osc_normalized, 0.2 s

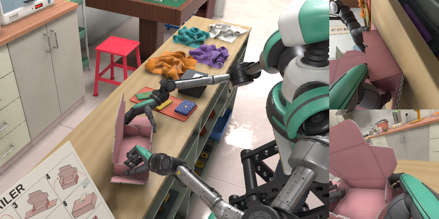R 568 -92 41, -4 82 -57, 100 5 0, 96, tips 15 -17 120, 22 113 120, 5 112 122, -12 107 121, -28 105 101. L 574 109 29, 79 11 -60, -14 99 0, 1, tips 17 -35 124, 23 -51 126, 7 -52 124, -10 -43 56, -22 -42 51. Base. Camera 410 885 873, 5 -80 -59, -99 -10 5

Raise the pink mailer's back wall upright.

[0.000, 0.000, 0.000, 0.000, 0.000, 0.000, -1.00, 0.000, -0.025, -0.009, 0.000, 0.018, -0.005, -0.001, 0.015, -0.004, 0.000, 0.000, 0.000, 0.000, 0.000, 0.000, 0.000, 0.000, 0.000, 0.000, 0.000, 0.000, 0.92, -0.001, 0.015, 0.003, -0.001, -0.018, 0.001, -0.001, -0.011, 0.001, 0.000, 0.000, 0.000, 0.000, 0.000, 0.000, 0.000, 0.000, 0.000]
